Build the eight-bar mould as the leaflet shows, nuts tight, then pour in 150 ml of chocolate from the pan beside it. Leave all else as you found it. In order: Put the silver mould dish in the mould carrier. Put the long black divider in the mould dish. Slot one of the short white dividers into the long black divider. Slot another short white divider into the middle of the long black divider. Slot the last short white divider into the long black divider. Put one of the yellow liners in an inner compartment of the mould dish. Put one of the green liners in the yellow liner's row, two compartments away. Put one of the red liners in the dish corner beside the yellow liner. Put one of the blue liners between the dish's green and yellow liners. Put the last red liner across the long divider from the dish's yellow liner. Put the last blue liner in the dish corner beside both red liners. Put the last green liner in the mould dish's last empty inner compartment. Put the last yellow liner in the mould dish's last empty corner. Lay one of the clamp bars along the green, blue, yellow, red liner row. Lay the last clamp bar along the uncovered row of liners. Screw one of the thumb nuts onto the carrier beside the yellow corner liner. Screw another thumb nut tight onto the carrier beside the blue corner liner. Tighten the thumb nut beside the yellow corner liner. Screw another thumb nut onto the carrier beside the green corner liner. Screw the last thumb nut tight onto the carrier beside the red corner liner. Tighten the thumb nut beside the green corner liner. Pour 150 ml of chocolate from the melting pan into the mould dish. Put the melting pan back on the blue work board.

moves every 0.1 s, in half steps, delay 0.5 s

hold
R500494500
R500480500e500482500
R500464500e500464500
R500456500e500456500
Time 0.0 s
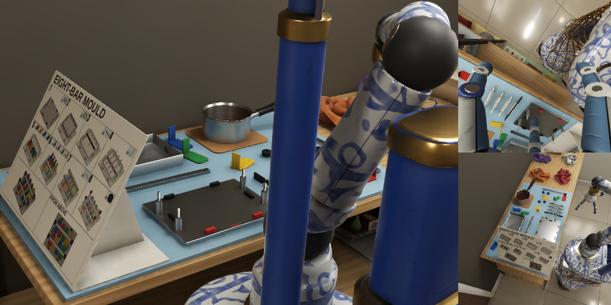C524 R573627533500600500422500437142t500418647i571541647m429541647e561552453

R500456500e500458500
R500464500e501458502
R500482500e501474502
hold
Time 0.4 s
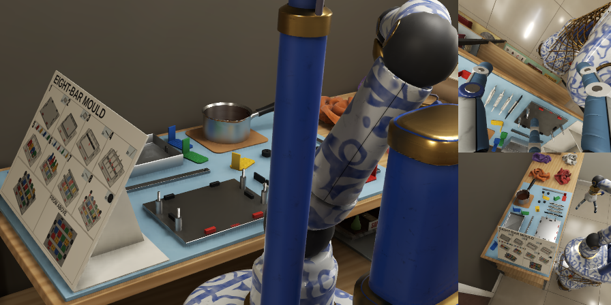C524 R573623533500600500422500437142t500418647i571541647m429541647e561548453

hold
hold
hold
B500499500
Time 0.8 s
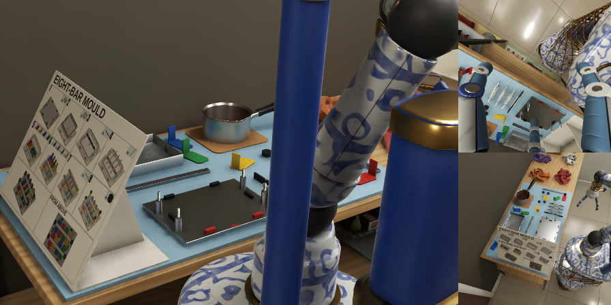C524 R573615533500600500422500437142t500418647i571541647m429541647e561540453

B500493499
B500483496
B501473494
B501465493
B500459492
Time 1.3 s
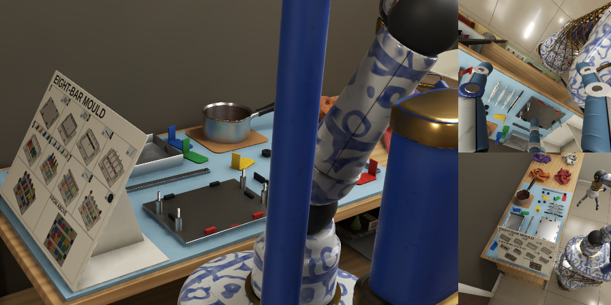C524 R573615533500600500422500437142t500418647i571541647m429541647e561540453

B500455491
B501453490
B501454490
B501458491
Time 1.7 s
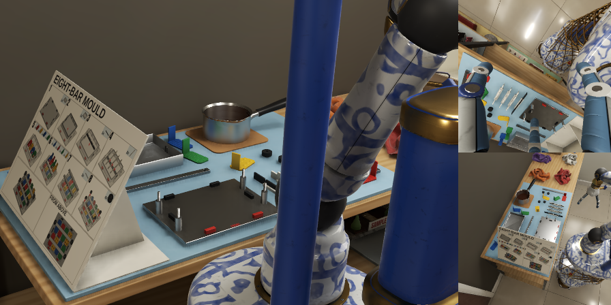C524 R581615538500600500421500438142t500418647i571541647m429541647e569540460

B500464493
B500472495
B501482496
hold
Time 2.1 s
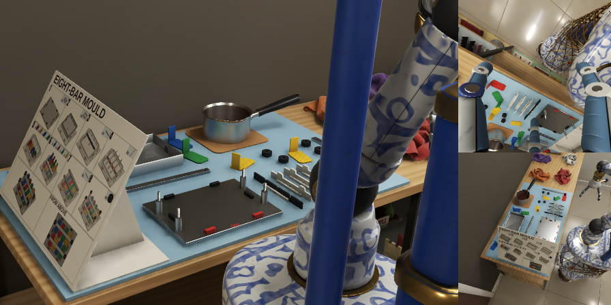C524 R599616549500600500420500441142t500418647i571541647m429541647e585540471

hold
hold
R501500502
hold
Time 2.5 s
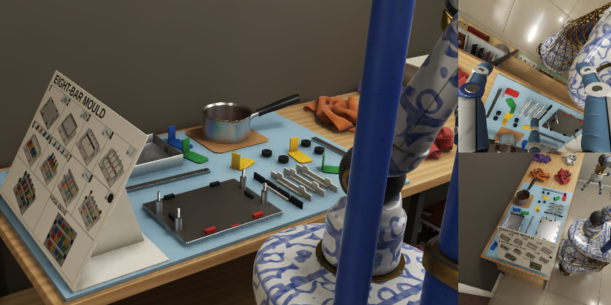C524 R612615557500600500418499442142t500418647i571541647m429541647e595540478

hold
hold
hold
R491496508
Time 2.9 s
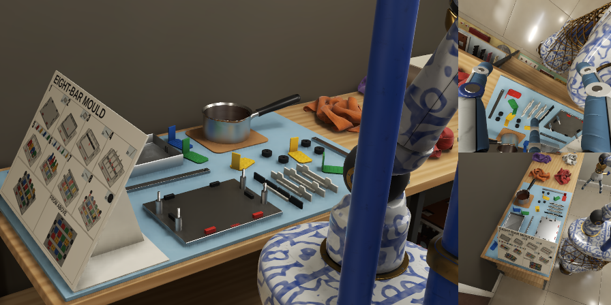C524 R612615557500600500418500442142t500418647i571541647m429541647e595540479

R470484524500500496500
R435470543498500492500e478484535
R392460561497502490500e466478554
R347456570498502488500e446474567
R298458560498498485500e426476573
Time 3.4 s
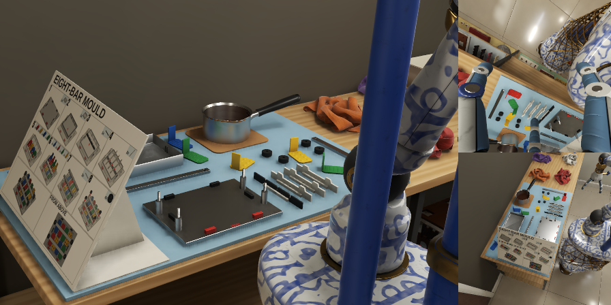C524 R612615558500600500418500442142t500418647i571541647m429541647e595540479

R246470534497496483500e406480573
R207490488497494483500
R186512430497492483500
R198528387503498489500
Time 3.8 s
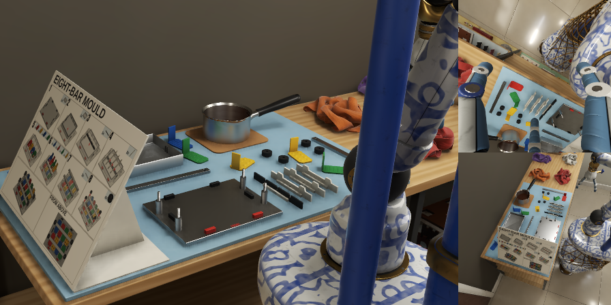C524 R594608568507600498418504443142t500418647i571541647m429541647e587536490

R229536368514506501500
R259536353519510514500
R289536336517514522500
R315536317511518528500
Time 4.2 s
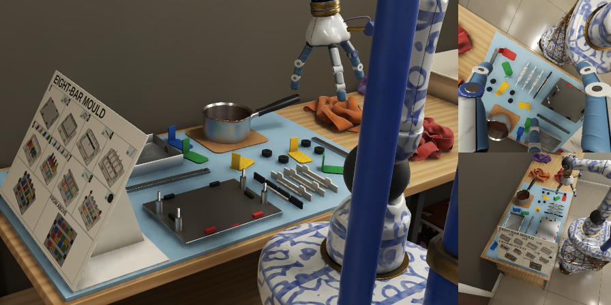C524 R537604571522598496421515440142t500418647i571541647m429541647e562533505

R347536301504518528500
R383534295496516525500
R414532305492516523500
R444526330489514518500
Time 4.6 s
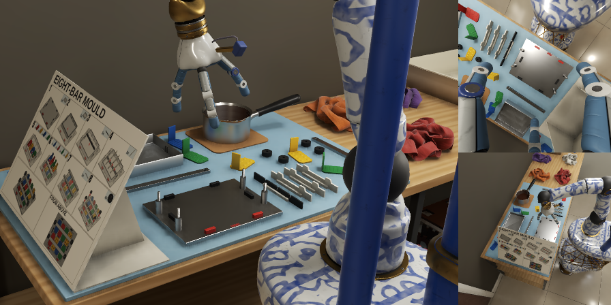C524 R480611542522597506419522446142t500418647i571541647m429541647e537537505

R467520358489510513500
R481514396489508509500
R491508439
R496502477496502505500
